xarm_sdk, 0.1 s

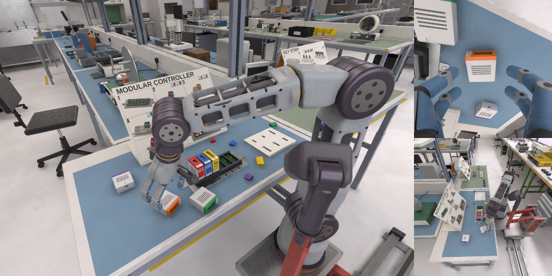R 552 367 72, 23 9 -97, -38 92 0, 71, tips 19 -44 147, 18 43 146, -18 44 146, -18 -44 146. Base. Camera 137 493 520, 69 -46 -55, -57 -82 -4
arm.set_servo_cartesian([551.6, 366.8, 72.0, -179.8, 14.6, -157.4])
arm.set_gripper_position(480)
arm.move_thumb(18.8, -43.8, 146.9)
arm.move_index(18.4, 43.4, 146.0)
arm.move_middle(-18.4, 43.6, 146.1)
arm.move_ring(-18.4, -44.2, 146.2)
base.move(0.0, 0.0, 0.0)

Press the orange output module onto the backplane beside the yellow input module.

arm.set_servo_cartesian([551.5, 367.2, 68.0, -180.2, 15.1, -157.4])
arm.set_gripper_position(482)
arm.move_index(18.4, 43.7, 146.0)
arm.move_middle(-18.4, 43.8, 146.1)
arm.move_ring(-18.4, -44.3, 146.2)
base.move(0.0, 0.1, 0.0)
